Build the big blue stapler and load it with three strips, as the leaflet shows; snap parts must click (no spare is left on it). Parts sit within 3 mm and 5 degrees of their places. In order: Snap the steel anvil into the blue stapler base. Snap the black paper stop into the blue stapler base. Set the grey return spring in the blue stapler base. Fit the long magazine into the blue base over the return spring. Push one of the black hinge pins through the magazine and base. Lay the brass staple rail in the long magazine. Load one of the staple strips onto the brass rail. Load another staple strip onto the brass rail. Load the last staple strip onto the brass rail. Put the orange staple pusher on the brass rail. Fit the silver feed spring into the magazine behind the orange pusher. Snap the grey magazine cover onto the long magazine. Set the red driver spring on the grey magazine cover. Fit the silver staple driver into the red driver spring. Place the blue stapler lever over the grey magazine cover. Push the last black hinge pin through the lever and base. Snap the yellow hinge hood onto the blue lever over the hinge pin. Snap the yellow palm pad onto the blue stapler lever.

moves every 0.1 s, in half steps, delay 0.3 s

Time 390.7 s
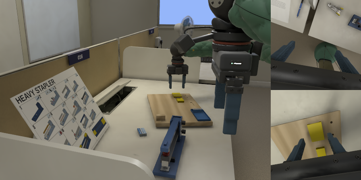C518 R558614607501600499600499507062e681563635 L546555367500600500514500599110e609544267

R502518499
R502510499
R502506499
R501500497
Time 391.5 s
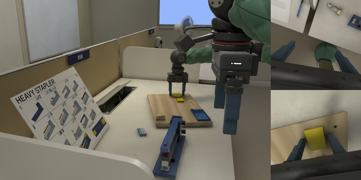C518 R558625607500600499600500506062e682565636 L546556367500600500514500599110e609544267

R501496497500500500460
R501496497500500500490
R501496497500500500490
R502496499500500500490
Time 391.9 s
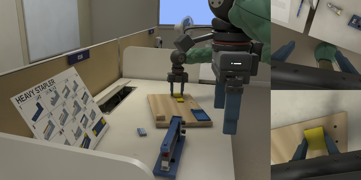C518 R558625607500600499600500506044e682565635 L546556367500600500514500599110e609544267

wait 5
R500476494
R499456485
R497444463501502502500
R495442439501504502500e471484495
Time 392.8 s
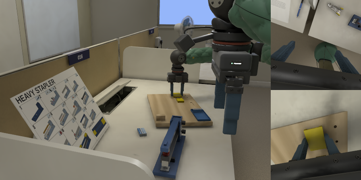C518 R558624607500600498600500506044e682565636 L546556367500600500514500599110e609544267

R491446421498506501500
R489450409498506501500
R491460406499506503500
R489462403499508504500
